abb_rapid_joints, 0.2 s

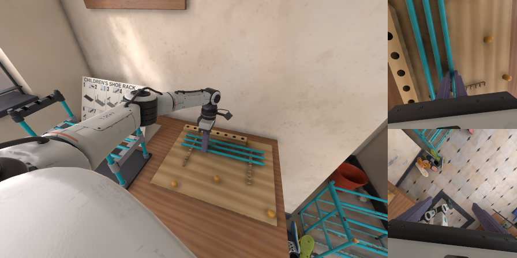R joints 30 107 -17 123 -70 93 -118, 300 -420 266, 0 0 -100, -57 -82 0, 128. L joints 76 33 -88 43 92 -87 -59, 554 339 28, -19 -7 -98, -91 -35 21, 13. Torso joints 394. Base. Head 40 40. Camera 135 55 573, 59 49 -64, 64 -77 0
T_ROB_R: MoveAbsJ [30.0,106.6,-17.1,123.2,-70.3,93.3,-118.1], vmax, fine, tool0;
T_ROB_R: g_MoveTo 128.0;
T_ROB_L: MoveAbsJ [75.5,32.6,-88.4,43.0,92.4,-87.1,-59.4], vmax, fine, tool0;
T_ROB_L: g_MoveTo 12.8;
Set_torso [394.1];
Set_base [0.0,0.0,0.0];
Set_head [40.0,39.9];

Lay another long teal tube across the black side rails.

T_ROB_R: MoveAbsJ [30.2,106.7,-17.3,123.3,-70.2,93.2,-118.2], vmax, fine, tool0;
T_ROB_L: MoveAbsJ [76.5,33.5,-88.1,44.6,92.3,-88.3,-58.5], vmax, fine, tool0;
T_ROB_L: g_MoveTo 0.2;
Set_head [39.9,39.9];
